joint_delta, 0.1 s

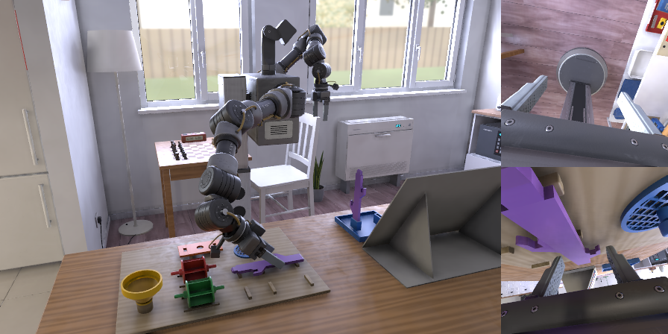R joints 87 138 -140 51 -14 76 -141, -134 -754 873, 73 6 -68, -8 100 0, 66. L joints 130 7 -94 133 -61 29 -138, 313 45 1088, 0 0 -100, 0 -100 0, 110. Torso joints 718. Base. Camera -354 -1558 1384, 19 93 -30, 98 -21 -2

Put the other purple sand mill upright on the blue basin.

R511497489492502498498500 L500500500501500500500500 B500500500
